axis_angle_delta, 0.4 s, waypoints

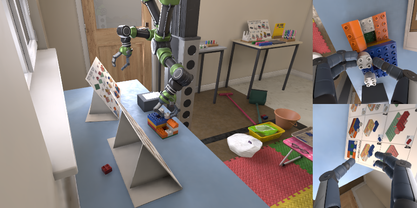R 269 -173 207, 53 10 -84, 84 -2 54, 46, tips 0 -32 146, 12 31 147, -12 32 147. L 169 361 72, 0 0 -100, 95 -30 0, 30, tips 0 24 129, 12 -23 130, -12 -23 130. Base. Camera 629 1199 660, -38 -80 -47, -91 42 1

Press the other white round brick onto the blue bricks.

right position: 0.0 0.0 0.0; thumb: 0.0 0.0 0.0; index: 0.0 0.0 0.0; middle: 0.0 0.0 0.0
left position: 0.0 0.0 0.0; rotation: -0.66 0.48 0.57 0.3; gripper: 1.2; thumb: 0.0 -0.3 -0.1; index: 0.0 0.6 0.0; middle: 0.0 0.2 0.0
base: 0.0 0.0 0.0
